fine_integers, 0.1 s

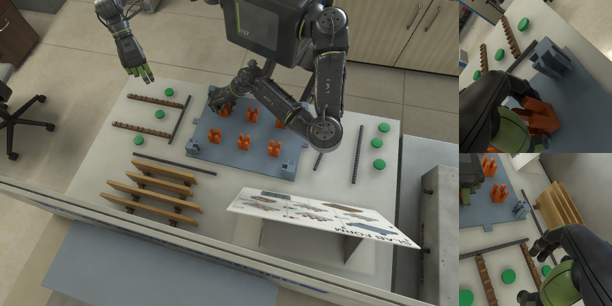R 403 -253 192, 0 0 -100, 50 87 0, 49, tips 15 15 124, 23 79 125, 7 78 125, -10 40 66, -21 39 59. L 301 -16 28, 15 5 -99, -32 95 0, 32, tips 15 -23 124, 24 -69 125, 6 -69 125, -10 -43 56, -22 -42 51. Base. Camera 740 435 916, -31 -33 -89, -59 80 -9
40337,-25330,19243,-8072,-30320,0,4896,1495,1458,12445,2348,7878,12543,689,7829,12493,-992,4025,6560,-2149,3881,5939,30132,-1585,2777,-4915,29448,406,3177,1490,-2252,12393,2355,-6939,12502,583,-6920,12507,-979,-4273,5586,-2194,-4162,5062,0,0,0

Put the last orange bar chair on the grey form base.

40322,-25306,19259,-8072,-30324,7,4883,1491,1417,12446,2348,7931,12521,685,7834,12489,-1002,3989,6497,-2134,3905,5919,30160,-1548,2782,-4914,29455,425,3581,1491,-1944,12395,2351,-7236,12503,583,-7219,12507,-991,-4294,5579,-2159,-4165,5053,-1,0,0
